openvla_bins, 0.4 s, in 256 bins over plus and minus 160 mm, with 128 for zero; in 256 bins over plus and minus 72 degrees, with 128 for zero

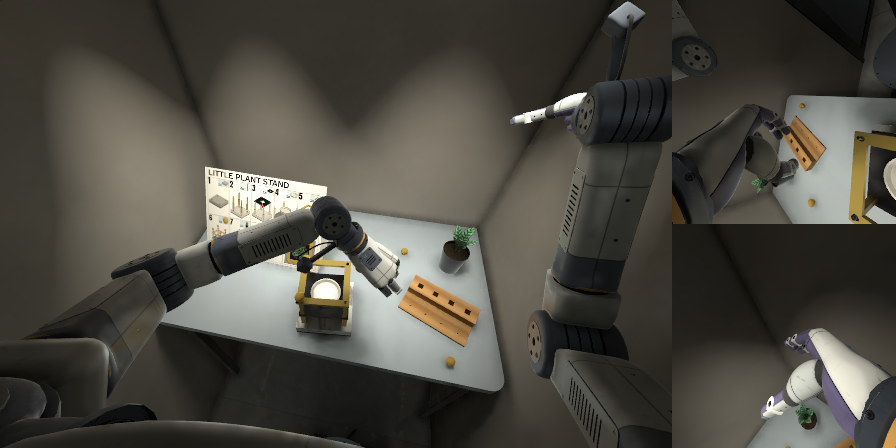R 385 -198 508, -19 -21 96, 97 -18 16, 96, tips 15 -12 123, 21 106 124, 4 106 125, -13 107 122, -28 104 102. L 103 130 656, 29 36 89, -66 -60 45, 41, tips 15 -19 124, 24 -75 125, 6 -75 125, -10 -40 66, -21 -39 60. Base. Camera 1647, 0 -66 -75

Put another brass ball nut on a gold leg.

128 127 128 128 128 128 255 128 128 128 128 128 128 128 128 128 128 128 128 128 128 128 186 162 118 112 120 106 108 128 128 128 128 128 128 128 128 128 128 128 128 128 128 128 128 128 128
